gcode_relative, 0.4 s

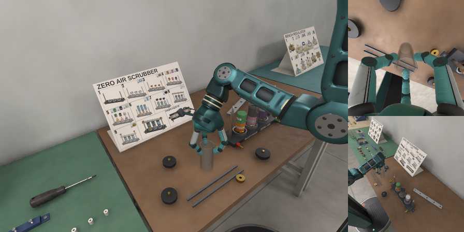R 295 103 902, 0 0 -100, -2 -100 0, 42, tips 0 -30 152, 25 15 152, -25 15 152. Base. Camera -55 435 1336, 72 -44 -53, -56 -83 -8

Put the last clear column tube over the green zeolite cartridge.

G91 G1 X25.7 Y-12.5 Z37.6 A-0.1 B0.1 C-7.7 S27.3
